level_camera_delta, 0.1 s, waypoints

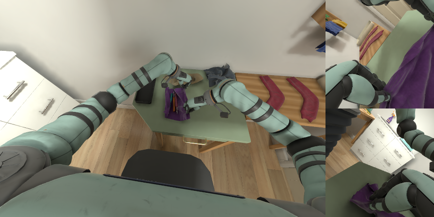R 115 484 240, -15 99 1, -99 -15 8, 0, tips 13 33 106, 19 42 106, 4 39 106. L 113 478 389, 12 98 14, -99 12 5, 0, tips 13 -33 105, 20 -42 105, 4 -39 106. Base. Camera 1332, -2 88 47, 100 2 0

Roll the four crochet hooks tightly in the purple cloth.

R532518495501503513500t501517494i498490495m500495497 L536517502501505517500t500486495i497509496m500505497 B500500500
